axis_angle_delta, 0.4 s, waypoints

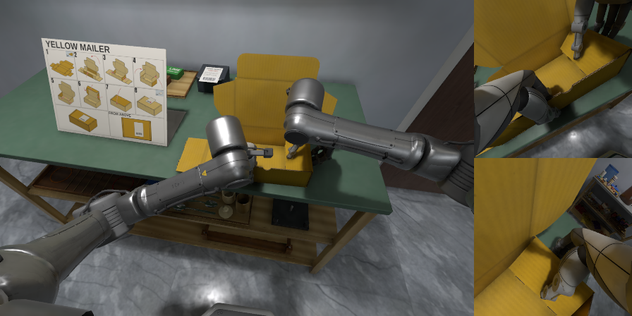R 607 -144 42, 1 22 -97, 20 -95 -22, 56, tips 10 0 133, 25 72 135, 7 72 135, -11 73 131. L 523 16 18, -21 -16 -96, -98 7 20, 0, tips 17 -40 134, 24 -53 135, 7 -54 132, -11 -53 130. Base. Camera 131 9 562, 64 8 -76, 12 -99 0

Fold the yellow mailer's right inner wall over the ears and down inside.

right position: -0.3 0.3 -0.5; rotation: -0.42 0.89 0.19 4.7; gripper: 4.3; thumb: 0.1 1.2 0.0; index: 0.0 -0.2 -0.1; middle: 0.0 -0.1 -0.1; ring: 0.0 -0.6 0.0
left position: -0.1 0.0 -0.7; rotation: 0.55 0.75 -0.37 0.7; thumb: 0.5 -3.8 -1.9; index: -0.5 2.2 -1.1; middle: -0.1 0.5 -0.3; ring: 0.0 0.2 -0.1
base: 0.0 0.0 0.0
